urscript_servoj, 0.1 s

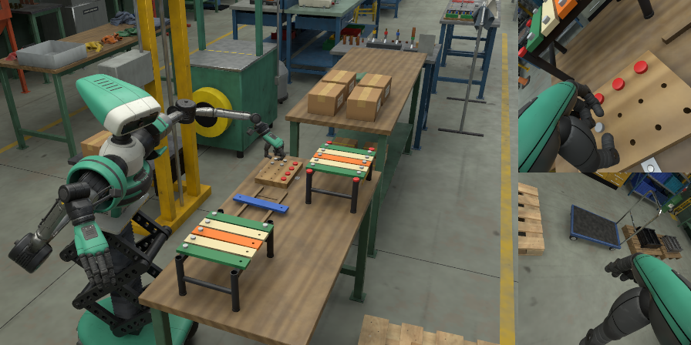R joints -31 62 91 119 64 -110 31, 286 -576 306, 0 1 -100, 70 -71 0, 96, tips 15 -12 123, 21 106 124, 4 106 125, -13 107 122, -28 104 102. L joints 91 85 -91 70 114 -48 -37, 517 590 68, 0 0 -100, -98 20 0, 15, tips 17 -26 106, 17 -68 108, 7 -43 74, -10 -40 66, -21 -39 60. Torso joints 197. Base. Camera 948 -1514 1179, -21 85 -48, 97 23 -2
servoj([-0.5430, 1.0906, 1.5967, 2.0806, 1.1251, -1.9273, 0.5486]) # right
rq_move(0) # right
set_thumb([0.015, -0.012, 0.123]) # right
set_index([0.021, 0.106, 0.124]) # right
set_middle([0.004, 0.106, 0.125]) # right
set_ring([-0.013, 0.107, 0.122]) # right
set_little([-0.028, 0.104, 0.102]) # right
servoj([1.5828, 1.4895, -1.5877, 1.2233, 1.9961, -0.8322, -0.6440]) # left
rq_move(216) # left
set_thumb([0.017, -0.026, 0.106]) # left
set_index([0.017, -0.068, 0.108]) # left
set_middle([0.007, -0.043, 0.074]) # left
set_ring([-0.010, -0.040, 0.066]) # left
set_little([-0.021, -0.039, 0.060]) # left
set_torso([0.197])
set_base([0.000, 0.000, 0.0000])

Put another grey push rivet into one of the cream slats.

servoj([1.5239, 1.4781, -1.5919, 1.1105, 2.1200, -0.8213, -0.7859]) # left
set_middle([0.006, -0.044, 0.073]) # left
set_ring([-0.010, -0.040, 0.065]) # left
set_base([0.000, 0.000, 0.0002])
